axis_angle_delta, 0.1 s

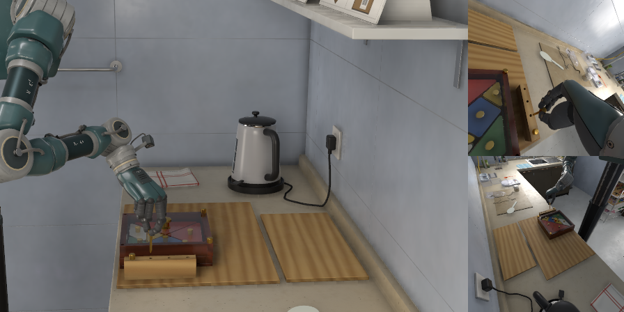R 255 -265 130, -1 -1 -100, 53 -85 0, 5, tips 15 36 124, 25 54 126, 6 58 125, -10 42 57, -22 41 52. Base. Camera -150 -1790 744, 35 90 -27, 93 -36 2

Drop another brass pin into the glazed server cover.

position: -0.4 0.6 0.6; gripper: 0.0; thumb: 0.1 1.1 -0.3; index: -0.2 -0.6 -0.2; middle: -0.1 -0.6 -0.3; ring: 0.0 0.0 0.0; little: 0.0 0.0 0.0
base: 0.0 0.0 0.0
